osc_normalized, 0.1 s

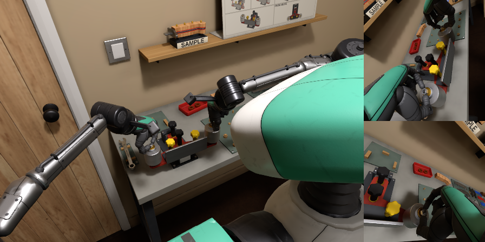R 468 -89 133, 1 0 -100, 92 -40 0, 7, tips 17 31 106, 19 62 109, 7 44 63, -9 42 57, -22 41 51. L 482 136 133, 0 -1 -100, -62 78 0, 7, tips 18 -30 106, 18 -61 108, 7 -44 64, -10 -41 57, -22 -40 52. Base. Camera -24 263 627, 71 -34 -62, -46 -88 -5

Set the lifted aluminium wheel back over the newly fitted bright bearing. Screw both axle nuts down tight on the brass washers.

[0.000, 0.000, 0.000, 0.000, 0.000, 0.000, 0.78, 0.000, 0.000, 0.000, -0.001, -0.006, 0.000, 0.000, 0.006, 0.006, 0.000, -0.006, 0.006, 0.001, -0.013, 0.029, 0.000, 0.000, 0.000, 0.000, 0.000, 0.000, 0.78, 0.000, 0.000, 0.000, 0.000, 0.000, 0.000, 0.000, 0.000, 0.006, 0.000, -0.013, 0.019, 0.000, 0.006, 0.006, 0.000, 0.000, 0.000]
